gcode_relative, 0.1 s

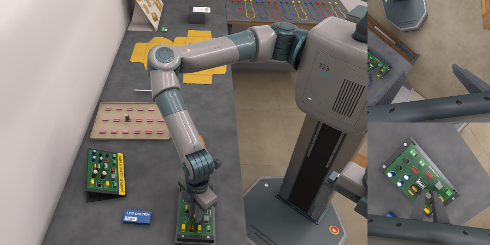R 606 -148 52, 0 0 -100, 17 99 0, 17. L 559 227 362, 0 0 -100, 0 100 0, 128. Base. Camera 1044 204 992, -53 -50 -68, -69 73 1

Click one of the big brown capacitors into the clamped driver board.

T1 G91 G1 X-0.4 Y-0.3 Z0.2 A0.0 B0.0 C0.0 S26.7
T2 G91 G1 X-0.3 Y-0.1 Z0.2
